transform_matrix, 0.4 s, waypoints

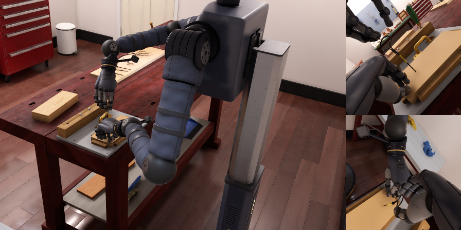R 460 47 158, 0 -1 -100, -42 91 -1, 29, tips 15 25 124, 21 69 125, 4 69 125, -12 69 122, -27 71 110. L 432 99 37, 36 -13 -92, -87 32 -38, 1, tips 15 -39 124, 21 -55 126, 4 -55 125, -12 -56 122, -28 -58 109. Base. Camera -295 1071 848, 36 -79 -50, -89 -46 7
right matrix: -0.907 -0.421 0.004 0.460 -0.421 0.907 -0.006 0.047 -0.001 -0.007 -1.000 0.158; gripper: 0.029; thumb: 0.015 0.025 0.124; index: 0.021 0.069 0.125; middle: 0.004 0.069 0.125; ring: -0.012 0.069 0.122; little: -0.027 0.071 0.110
left matrix: -0.342 -0.869 0.359 0.432 -0.940 0.316 -0.131 0.099 0.001 -0.382 -0.924 0.037; gripper: 0.001; thumb: 0.015 -0.039 0.124; index: 0.021 -0.055 0.126; middle: 0.004 -0.055 0.125; ring: -0.012 -0.056 0.122; little: -0.028 -0.058 0.109
base: 0.000 0.000 0.000

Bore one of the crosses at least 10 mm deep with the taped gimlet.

right matrix: -0.226 -0.974 0.004 0.469 -0.974 0.226 0.001 0.050 -0.002 -0.004 -1.000 0.157; gripper: 0.030; middle: 0.004 0.070 0.125
left matrix: -0.341 -0.873 0.349 0.430 -0.940 0.317 -0.126 0.101 -0.001 -0.371 -0.928 0.029; gripper: 0.019; thumb: 0.014 -0.021 0.127; index: 0.021 -0.055 0.125
